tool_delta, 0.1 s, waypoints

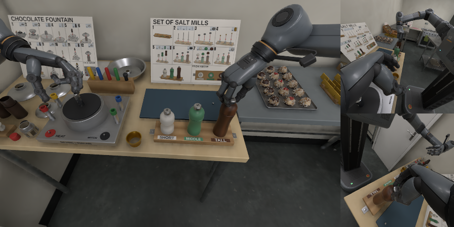R 191 345 359, 0 100 0, -94 0 -34, 17, tips 17 29 123, 25 63 125, 6 62 124, -14 43 56. L -293 284 326, 32 70 -64, -90 1 -44, 56, tips 16 -10 124, 27 -83 125, 6 -83 124, -13 -40 67. Base. Head 0 49. Camera 1396, 0 75 66, 100 0 0

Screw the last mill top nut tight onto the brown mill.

R500500501499499531485t502511497i500495499m500495498r500500500 L500500499500500500499t500501500i500500500m500500500r500500500 E496502
